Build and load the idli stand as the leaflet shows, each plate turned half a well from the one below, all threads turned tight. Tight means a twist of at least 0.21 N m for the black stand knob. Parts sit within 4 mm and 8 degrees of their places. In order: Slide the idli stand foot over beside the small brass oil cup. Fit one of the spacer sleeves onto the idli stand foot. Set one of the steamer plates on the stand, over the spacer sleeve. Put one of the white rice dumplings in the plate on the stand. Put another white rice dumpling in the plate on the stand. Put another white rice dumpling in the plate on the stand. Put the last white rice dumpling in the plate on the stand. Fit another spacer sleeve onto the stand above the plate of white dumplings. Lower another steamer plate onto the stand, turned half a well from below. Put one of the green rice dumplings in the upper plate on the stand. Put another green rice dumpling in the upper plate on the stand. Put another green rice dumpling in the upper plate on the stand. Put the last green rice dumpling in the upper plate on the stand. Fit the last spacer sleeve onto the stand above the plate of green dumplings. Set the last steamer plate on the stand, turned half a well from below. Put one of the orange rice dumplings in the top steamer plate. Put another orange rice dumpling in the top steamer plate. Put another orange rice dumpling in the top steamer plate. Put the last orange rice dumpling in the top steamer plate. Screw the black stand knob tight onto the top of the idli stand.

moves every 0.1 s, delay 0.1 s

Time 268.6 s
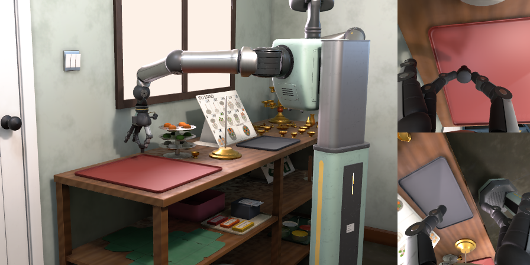C510 R631587905500600500558500419069t500456645i523602629m500543646r477600631e695495874 L440614809500600500572500431024t500522645i523410639m500481646r477408638e483521753

L530453524e507465513
L531456526i500506503e510467517
L533461528e512471519
L537467531e515473524
L540475533500501499500i500504501e516480527
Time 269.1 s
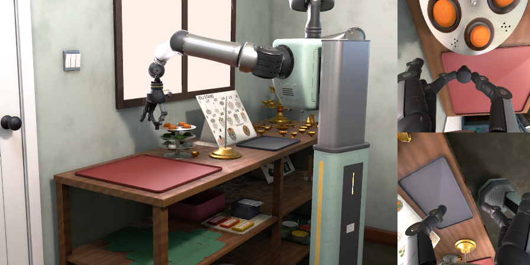C510 R631587905500600500558500419069t500456645i523602629m500543646r477600631e695495874 L457590824500600500572501431024t500522645i523419644m500481646r477416643e487502757

L542485535
L541492535e517494532
L534497529e517494528
L524499520e513497521
L513500509
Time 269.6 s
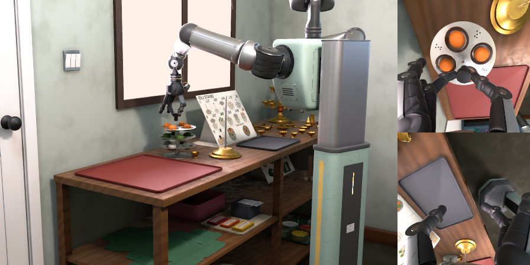C510 R632587905500600500558500419069t500456645i523602629m500543646r477600631e695495874 L477585842500600500572500430024t500522645i523423645m500481646r477416643e495495770

hold
hold
hold
hold
hold
L497504498
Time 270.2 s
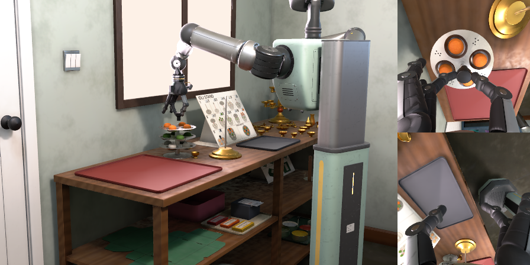C510 R631587905500600500558500419069t500456645i523602629m500543646r477600631e695495874 L479585843500600500572500430024t500522645i523423645m500481646r477416643e496495773

L493509498
L494510498
L498508498
L500506498
L501505498
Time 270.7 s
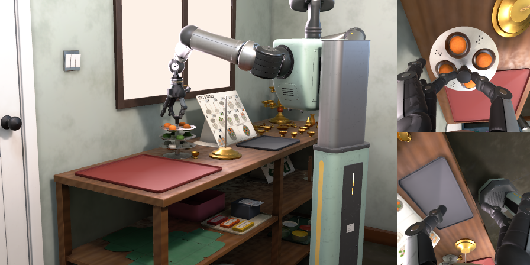C510 R631587905500600500558500419069t500456645i523602629m500543646r477600631e695495874 L477589843500600500572500430024t500522645i523423645m500481646r477416643e496497773

L500503499
L500501499
hold
hold
hold
